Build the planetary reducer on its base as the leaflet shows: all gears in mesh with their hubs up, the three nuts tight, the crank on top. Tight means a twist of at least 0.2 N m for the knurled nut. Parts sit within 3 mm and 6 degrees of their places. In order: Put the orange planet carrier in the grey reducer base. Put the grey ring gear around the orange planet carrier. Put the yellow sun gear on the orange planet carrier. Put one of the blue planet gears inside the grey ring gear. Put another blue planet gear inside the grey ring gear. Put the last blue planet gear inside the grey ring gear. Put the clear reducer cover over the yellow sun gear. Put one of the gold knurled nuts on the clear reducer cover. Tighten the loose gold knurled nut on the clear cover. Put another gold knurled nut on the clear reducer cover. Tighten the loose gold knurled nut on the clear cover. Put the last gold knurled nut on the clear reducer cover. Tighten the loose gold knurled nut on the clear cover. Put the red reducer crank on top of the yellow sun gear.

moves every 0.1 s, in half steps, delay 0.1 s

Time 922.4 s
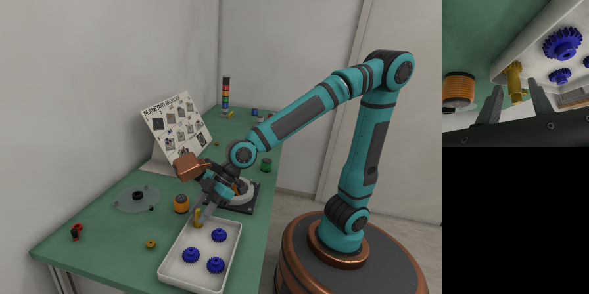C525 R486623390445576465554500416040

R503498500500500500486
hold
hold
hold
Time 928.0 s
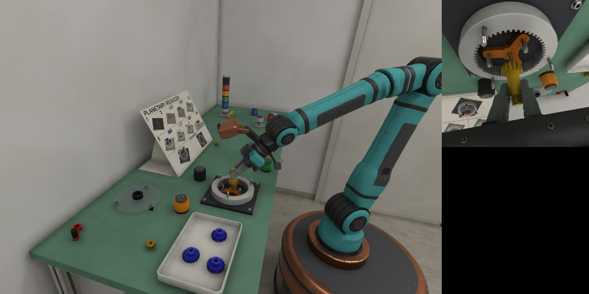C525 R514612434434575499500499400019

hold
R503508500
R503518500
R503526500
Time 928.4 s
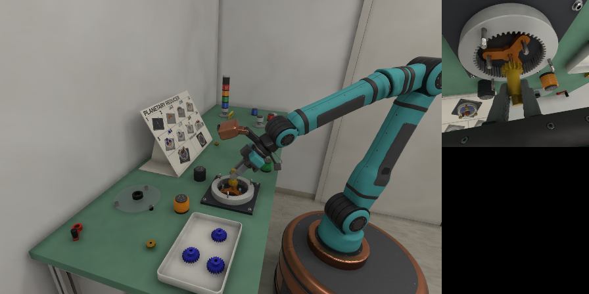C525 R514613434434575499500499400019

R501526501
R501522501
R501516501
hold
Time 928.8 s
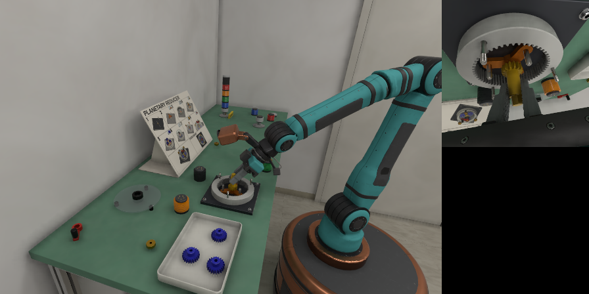C525 R514617434434575499500499400019

hold
R503500500
hold
hold
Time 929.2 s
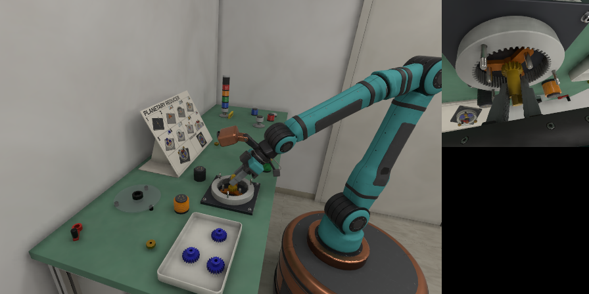C525 R514619434434575500500499400019

R501498501500500500510
hold
hold
hold
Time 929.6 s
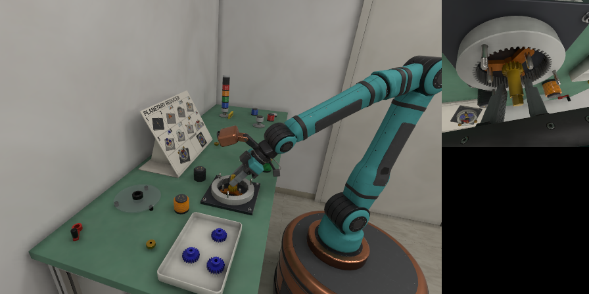C525 R514619434434575500500499400029

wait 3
R501474499
R503448497
R499420486500496497500
R495414469501490496500
R489446434501480493500
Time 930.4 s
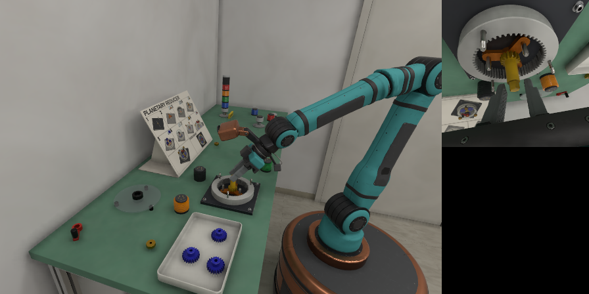C525 R514611433435576499500499400029

R484490400502472491511
R480524381504468490500
R479536372502466489500
R479536372502464489500
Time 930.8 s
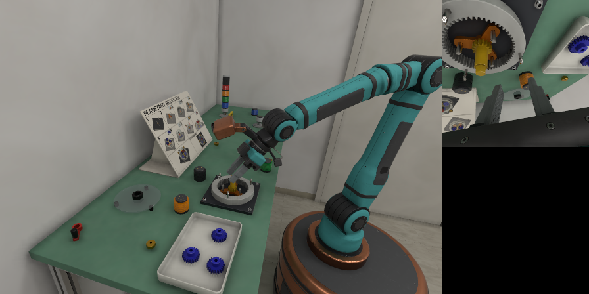C525 R512606421438578493512500401040

R481536374502464489500
R483534381501466490500
R485532393499470492500
R489530413498478493500
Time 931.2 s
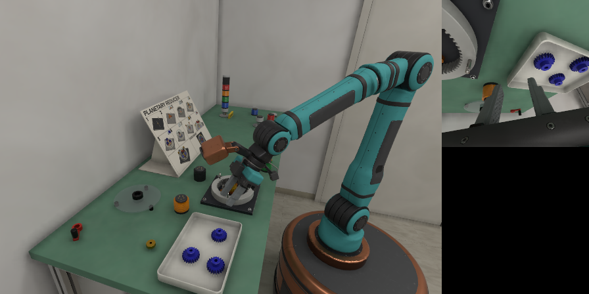C525 R507613397448583482535502406040

R490528433498486496500
R494524452
R495516469
R499508483
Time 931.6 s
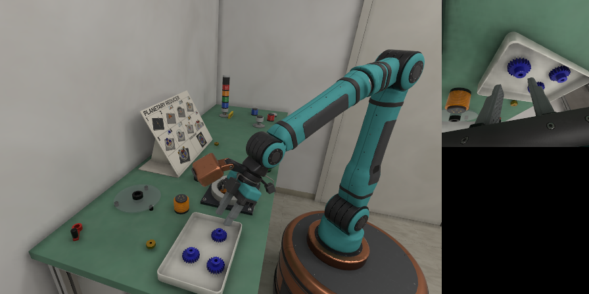C525 R505618383453585477545500410040

hold
hold
R501498501500500500500
hold
R500500500
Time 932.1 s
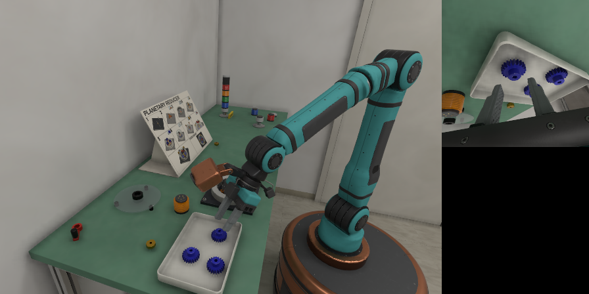C525 R505620381453585476545500411040

R491510495
R484524491
R484530491
R491528495
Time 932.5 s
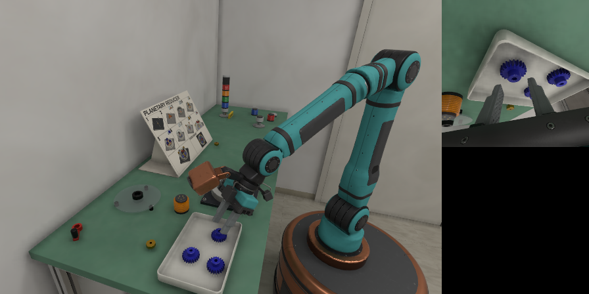C525 R503623380453585476545500411040

hold
R501504501
hold
R501498501500500500488
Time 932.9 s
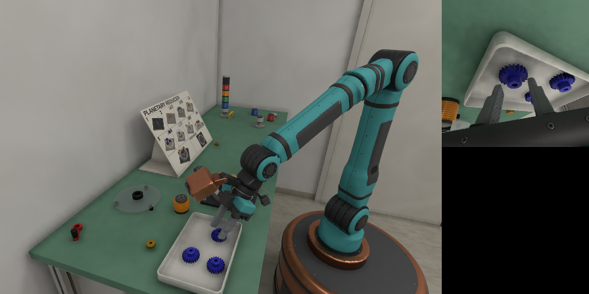C525 R502626380453585476545500411040

hold
R503498500
hold
R503498500500500500472
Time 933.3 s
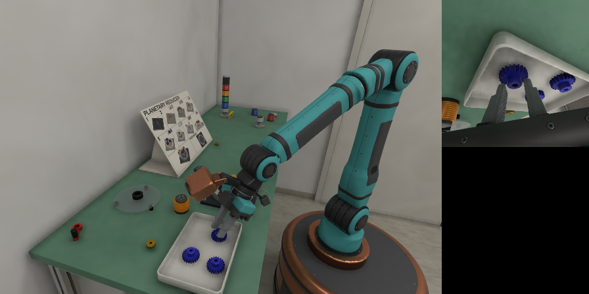C525 R502626380453585476545500411028

hold
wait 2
R501494501
R501482501
R501468501
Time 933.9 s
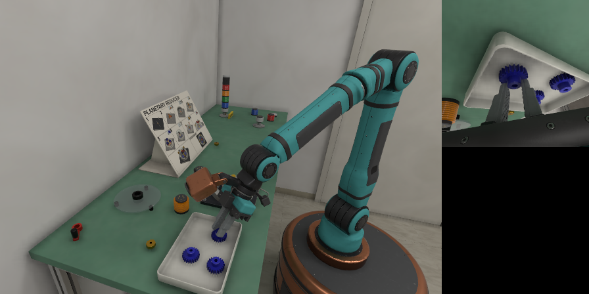C525 R502626379453585476545500411020

R501458501
R501458501
R503466500
R503476500
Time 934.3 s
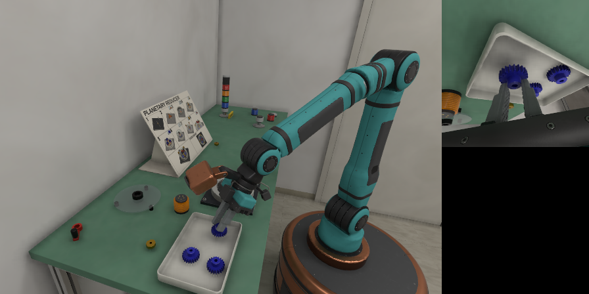C525 R502620380453585476545500411020

hold
R501492501
hold
hold
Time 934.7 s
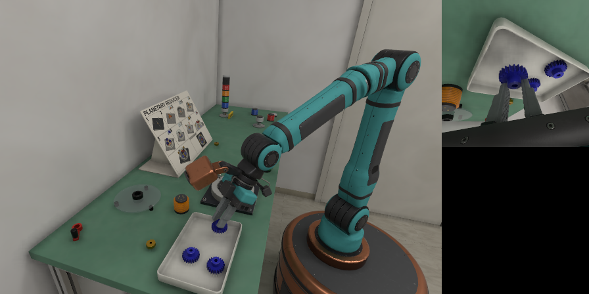C525 R502617380453585476545500411020

R504482520500504500500
R505470542500510500500
R508460579499518501500
R508462609500524500500
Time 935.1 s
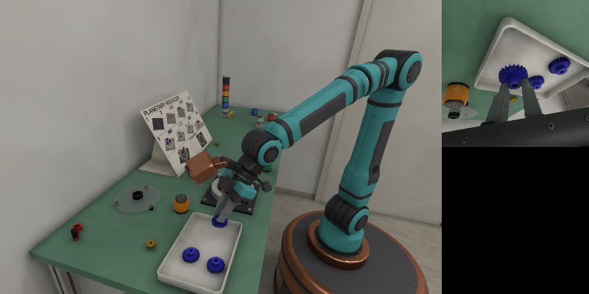C525 R502615384453585478542500409020

R509464628501528501500
R510466637501530501500
R513466639501530501500
R511466638501530501500
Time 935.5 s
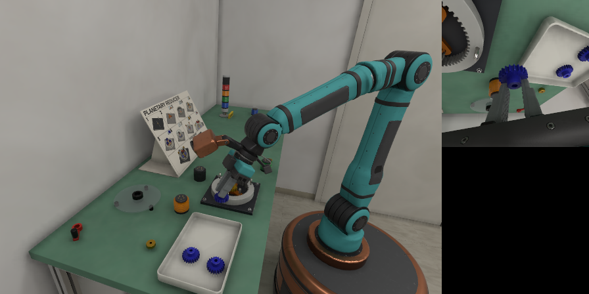C525 R503609406449585485526499403020

R512474631503530500500
R510488618503526500500
R508514582503518500500
R504540546503510500500
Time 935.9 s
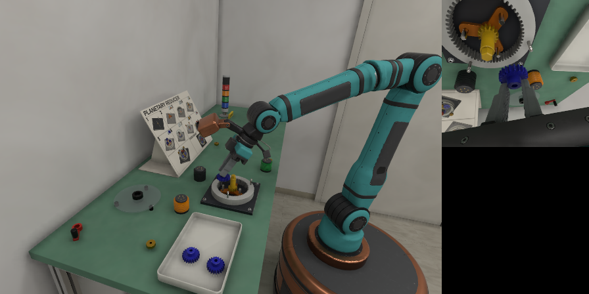C525 R505605428447585494510499400020

R503548518
R503538505
R504520501
R503506500
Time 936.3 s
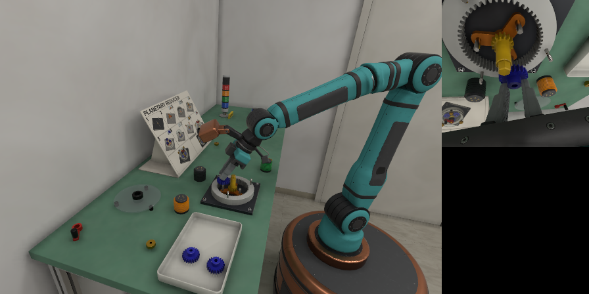C525 R505612432447585496507500400020

hold
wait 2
R501502499
R501506499
R501510499
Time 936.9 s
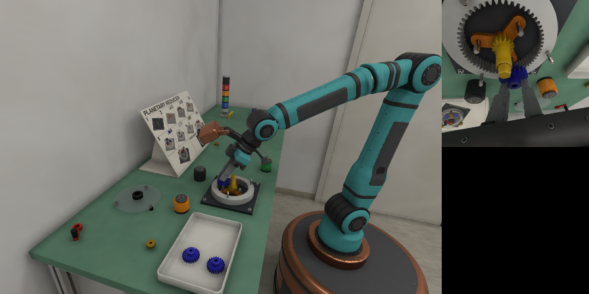C525 R505613432447585496507500400020

R501508501
R501508501
R501506501
R503506500
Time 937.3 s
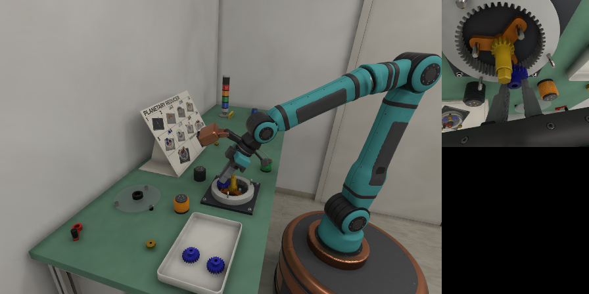C525 R505615432447585496507500400020

R503506500
hold
hold
hold
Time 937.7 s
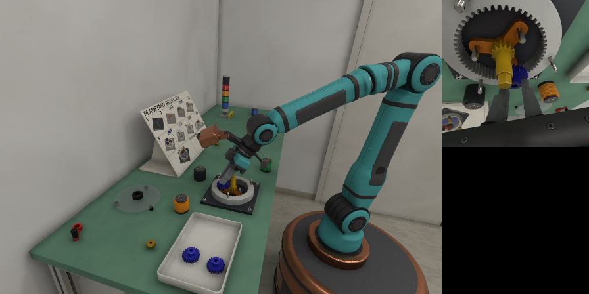C525 R505617432447585496507500400020

R500508500
R500520500
R501526499
R503522500
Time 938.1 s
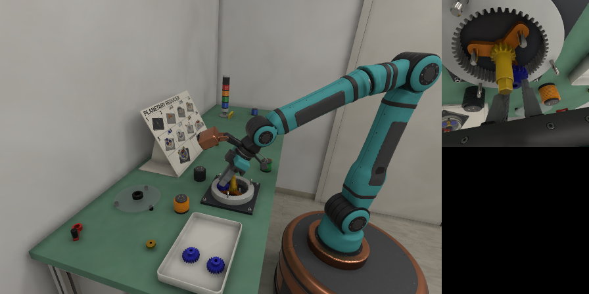C525 R505619431448585496507500400020

R503514500
hold
hold
hold
R501498501499500501510
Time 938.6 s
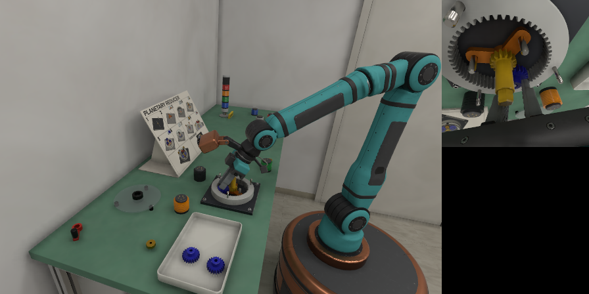C525 R505621431447585497507500400020

R501498501499500501507
hold
hold
hold
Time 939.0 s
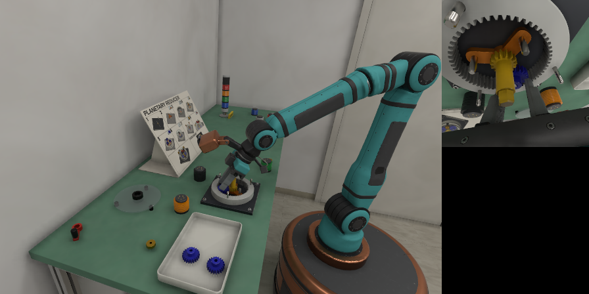C525 R505622432447585496507500400030

hold
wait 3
R501472499
R501444496
R501420477501496501500
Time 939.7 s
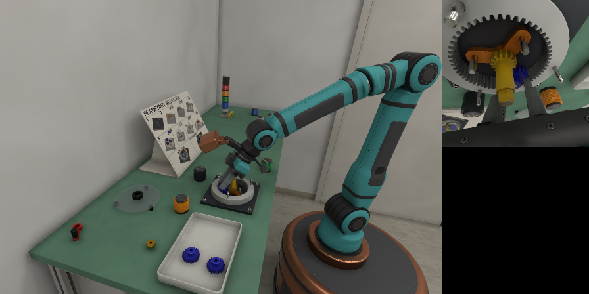C525 R505621431447585496507500400027

R500420452500490503500
R497448412499480504500
R497484383498474506513
R497510364496470507500
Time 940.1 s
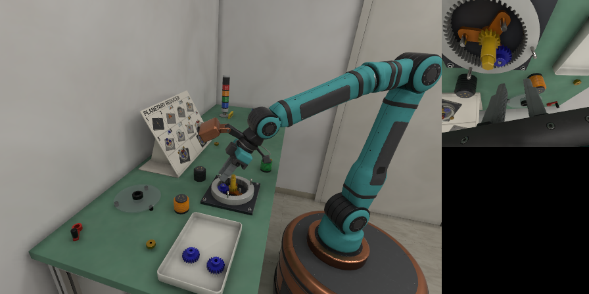C525 R505608424446584493512500401027

R497518358495468509500
R497518356495468509500
R497518356495468509500
R498518357495468509500
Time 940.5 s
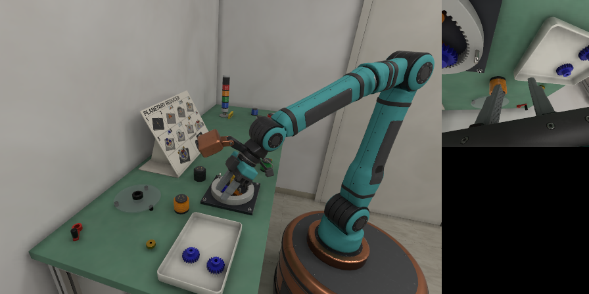C525 R504611400445581482530500405040

R500518358495468509500
R499518365496470507500
R499518374496472507500
R499520395496478504500
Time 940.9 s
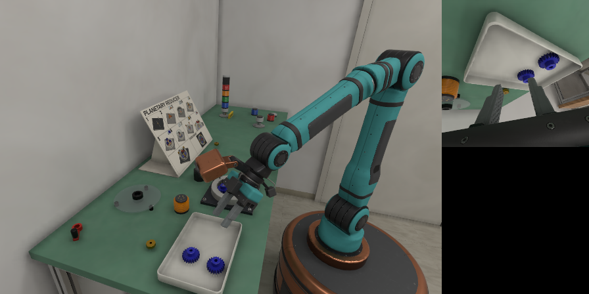C525 R503614375445578471547500412040

R501522418496486504500
R502522443
R503518463
R503510481
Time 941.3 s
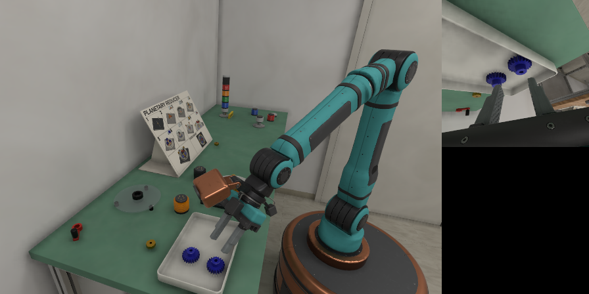C525 R503618359446576464556501417040

hold
hold
R503496500500498500500
hold
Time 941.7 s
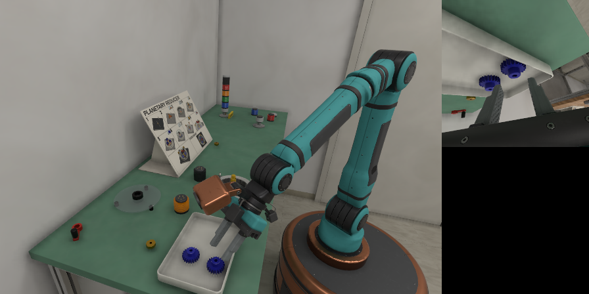C525 R503620357446576464556500417040

hold
R501498501
R500500500
R491512492
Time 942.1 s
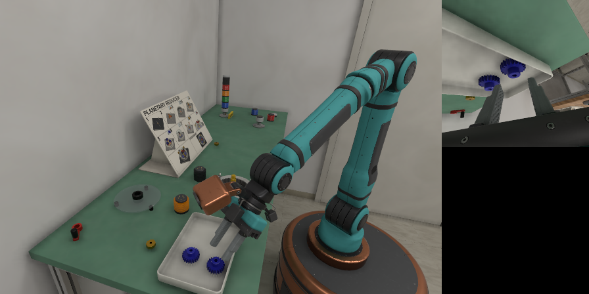C525 R503619356447576463557500418040

R482524487
R484530488
R493528493
hold
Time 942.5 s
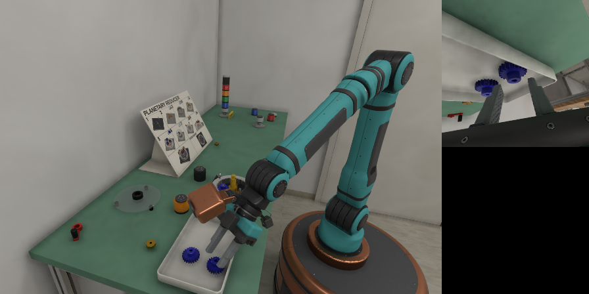C525 R500624355447576463557500418040

R503504500
hold
R501498501500500500488
hold
